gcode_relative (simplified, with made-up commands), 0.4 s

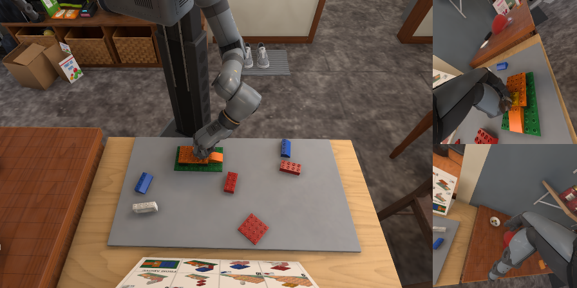R 526 42 476, 0 0 -100, 100 0 0, 96, tips 17 -13 122, 29 106 123, 6 107 125, -18 107 121. L 385 391 70, 7 -4 -100, -80 60 -8, 5, tips 17 -36 122, 25 -59 124, 6 -57 124, -14 -43 56. Base. Camera 768 633 743, -51 -27 -81, -45 89 -2

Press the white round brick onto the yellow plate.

T2 G91 G1 X0.1 Y0.0 Z1.1 A0.0 B0.0 C0.0 S7.8
T2 M100 (thumb) -2.0 22.0 8.8
T2 M100 (index) 1.0 -15.0 5.3
T2 M100 (middle) 0.0 -12.6 5.3
